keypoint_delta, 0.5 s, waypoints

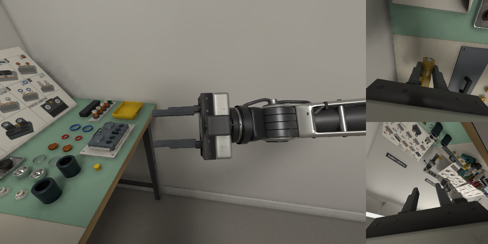R -41 175 217, -100 3 -4, 4 78 -63, 42. L -700 323 144, 0 100 0, 96 0 -27, 27. Base. Camera 397, 0 59 80, 100 0 0

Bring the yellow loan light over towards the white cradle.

R515527495506482512498507564 L603453516486500493512500505 B500500500
